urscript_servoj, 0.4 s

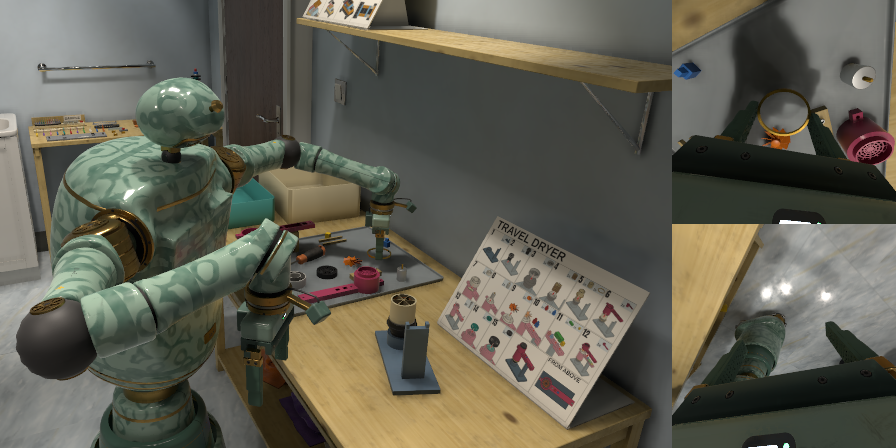R joints 116 69 -92 126 142 -120 98, 397 -300 218, 0 0 -100, 0 -100 0, 110. L joints 73 83 -75 86 115 -92 38, 432 564 54, 0 1 -100, 13 -99 -1, 70. Torso joints 272. Base. Camera 664 -1049 792, -20 90 -38, 97 23 3
servoj([2.0264, 1.2092, -1.6132, 2.1929, 2.4851, -2.0878, 1.7022]) # right
rq_move(0) # right
servoj([1.2765, 1.4414, -1.3132, 1.4948, 1.9993, -1.6115, 0.6657]) # left
rq_move(93) # left
set_torso([0.272])
set_base([0.000, 0.000, 0.0000])

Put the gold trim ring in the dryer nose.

servoj([2.0222, 1.2096, -1.6132, 2.1925, 2.4806, -2.0845, 1.6992]) # right
servoj([1.4080, 1.3349, -1.3330, 1.6850, 2.0441, -1.7903, 1.0541]) # left
rq_move(104) # left
set_base([0.000, 0.000, -0.0001])
